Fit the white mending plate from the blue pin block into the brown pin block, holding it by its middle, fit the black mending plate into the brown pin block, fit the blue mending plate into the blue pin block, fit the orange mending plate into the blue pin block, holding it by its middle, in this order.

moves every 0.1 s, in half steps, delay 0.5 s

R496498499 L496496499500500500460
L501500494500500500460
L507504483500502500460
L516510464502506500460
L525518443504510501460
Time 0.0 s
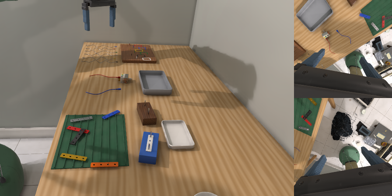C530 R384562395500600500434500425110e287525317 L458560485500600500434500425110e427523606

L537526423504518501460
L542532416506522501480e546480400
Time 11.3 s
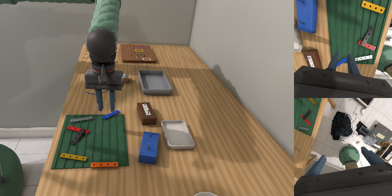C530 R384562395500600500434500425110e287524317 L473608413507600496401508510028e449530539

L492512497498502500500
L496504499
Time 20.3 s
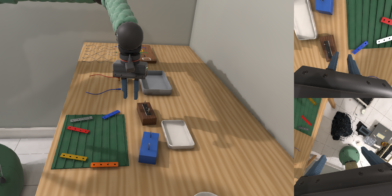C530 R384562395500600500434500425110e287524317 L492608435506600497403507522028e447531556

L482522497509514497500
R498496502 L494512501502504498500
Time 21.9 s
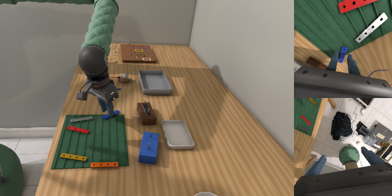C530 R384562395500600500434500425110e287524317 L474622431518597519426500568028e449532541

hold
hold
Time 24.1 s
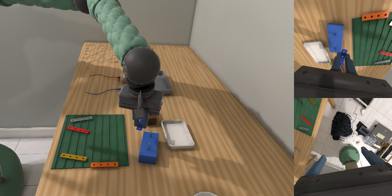C530 R384562395500600500434500425110e287524317 L506606391503596527402498518015e440533483

hold
hold
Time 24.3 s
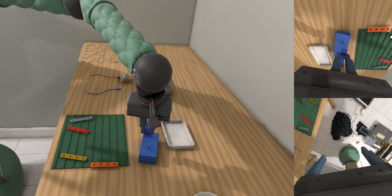C530 R384562395500600500434500425110e287524317 L510608387502596527401499513015e439535478

L498502502
L498506502
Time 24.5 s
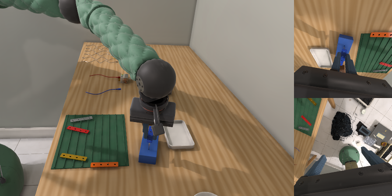C530 R384562395500600500434500425110e287524317 L511610386503596528401500511015e437537475

L495508503
L495510503
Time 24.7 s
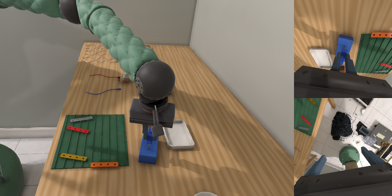C530 R384562395500600500434500425110e287524317 L511610386503596527401500511015e437537475

L495516503
L496520501
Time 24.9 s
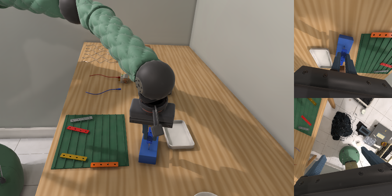C530 R384562395500600500434500425110e287524317 L511610386503596527401500512015e437537475

L496520501
L496514501
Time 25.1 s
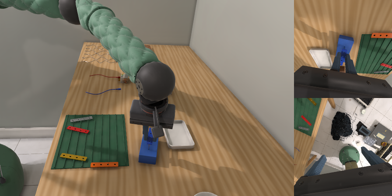C530 R384562395500600500434500425110e287524317 L511611385503596528401500511015e437538475

L495508503
L495502503498498500500
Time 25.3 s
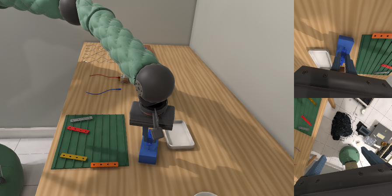C530 R384562395500600500434500425110e287524317 L511613386503596527401500511015e437539475

hold
L498498502500500500500
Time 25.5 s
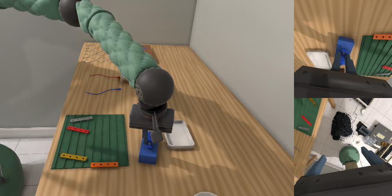C530 R384562395500600500434500425110e287524317 L511615386503596527401500511015e437540475

hold
hold
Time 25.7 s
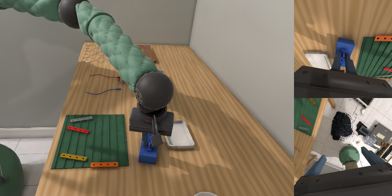C530 R384562395500600500434500425110e287524317 L511618386503596528401500511015e437542474

L495498503500500500513
hold
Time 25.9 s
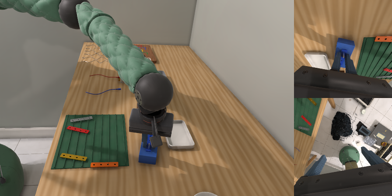C530 R384562395500600500434500425110e287524317 L511618386503596527401500511015e437542475

hold
hold
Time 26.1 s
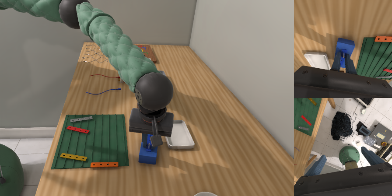C530 R384562395500600500434500425110e287524317 L511618386503596527401500511015e437542474

L498496502
L498484502
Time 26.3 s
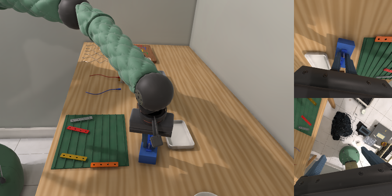C530 R384562395500600500434500425110e287524317 L511618386503596527401500511015e437542474

L496468501500502500500
L488446498500512500500e487482478
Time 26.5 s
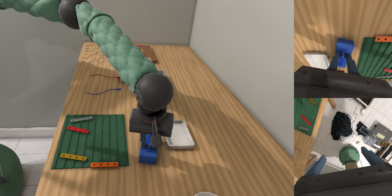C530 R384562395500600500434500425110e287524317 L511618386503596527401500511028e437542474

L479436495500526500500
L464448486500546500500
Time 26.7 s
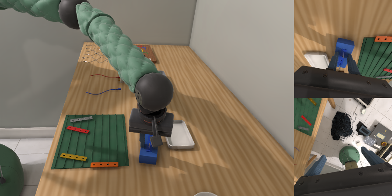C530 R384562395500600500434500425110e287524317 L511618386503596527401500511028e437542474

L453474478500560500500
L446494473500566500500e500498502
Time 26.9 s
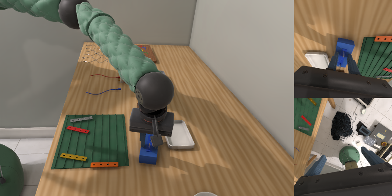C530 R384562395500600500434500425110e287524317 L511616385503596527401500511028e437541475

L444502473498568502500e501496504
L442504472498568502500
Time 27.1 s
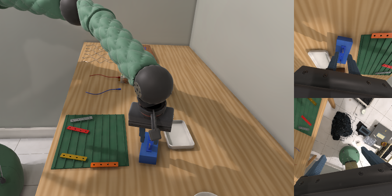C530 R384562395500600500434500425110e287524317 L510611385504596527401500517028e437539476

L443506475500568502500
L441510474500570500500
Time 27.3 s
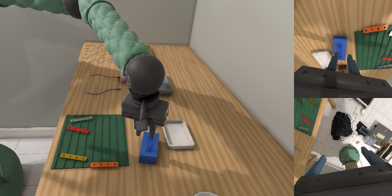C530 R384562395500600500434500425110e287524317 L504607383511596525409500540028e440533481

L441514474500568500500e500514498
L449522476498564502500e500518498
